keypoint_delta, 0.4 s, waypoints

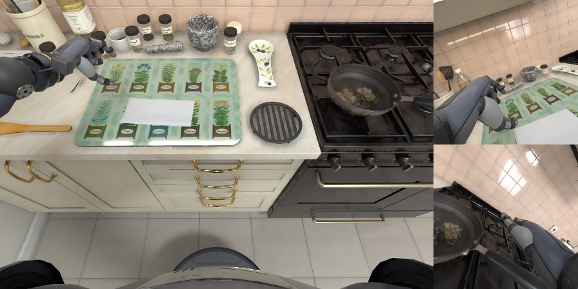R 601 440 451, 10 89 45, 20 -46 87, 0, tips 64 96 80, 23 80 105, 5 84 112, -13 78 106, -31 68 91. L -274 372 469, 38 83 41, -1 44 -90, 40, tips 15 -9 125, 15 -84 125, 6 -43 75, -10 -41 66, -22 -39 60. Camera 547, 0 85 53, 100 0 0

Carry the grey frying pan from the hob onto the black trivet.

R496551494504500498505500498t500500500i500501501m500500500r500500500l500500500 L500500500499502496500498504t500500500i500500500m500500500r500501499l500501500
